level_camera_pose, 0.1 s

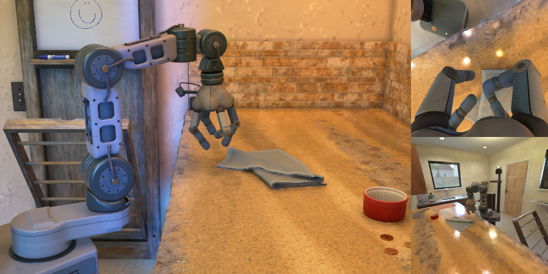R 27 379 1303, 6 100 2, 94 -6 35, 33, tips 0 -26 157, 20 0 125, 0 26 158, -20 0 125. Camera 1526, 0 27 96, 100 0 0
R507595576506600502594494535033t500500500i500500500m500500500r500500500

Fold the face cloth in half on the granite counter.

R508597577505600503587495548033
